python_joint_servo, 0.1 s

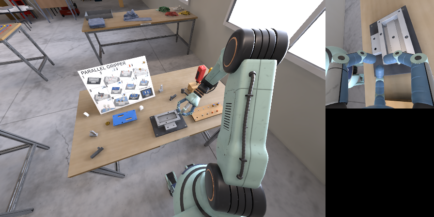R joints 27 35 106 38 78 -2, 358 -37 87, -23 74 -63, 54 -44 -72, 17, tips 0 -17 133, 14 8 132, -15 8 133. Torso joints 278. Base. Camera 41 186 658, 55 -19 -81, -32 -95 0
arm.servo_j([0.470, 0.610, 1.850, 0.658, 1.357, -0.030])
arm.gripper.move(0.017)
arm.move_thumb(0.000, -0.017, 0.133)
arm.move_index(0.014, 0.008, 0.132)
arm.move_middle(-0.015, 0.008, 0.133)
torso.move(0.278)
base.move(0.000, 0.000, 0.000)

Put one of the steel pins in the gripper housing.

arm.servo_j([0.511, 0.664, 1.825, 0.732, 1.417, 0.072])
arm.gripper.move(0.018)
arm.move_index(0.014, 0.009, 0.133)
